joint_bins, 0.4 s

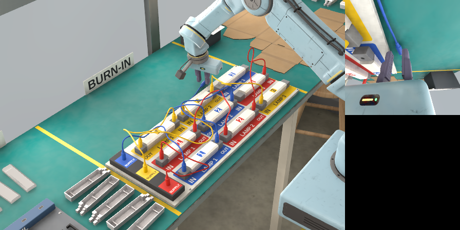R joints 7 56 0 80 -26 49 69, 672 -109 830, 3 -17 -99, 98 19 -1, 20. Torso joints 517. Base. Camera -181 1002 1750, 53 -59 -61, -77 -64 -4

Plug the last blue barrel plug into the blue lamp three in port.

128 130 128 129 128 123 129 73 128 128 128 128
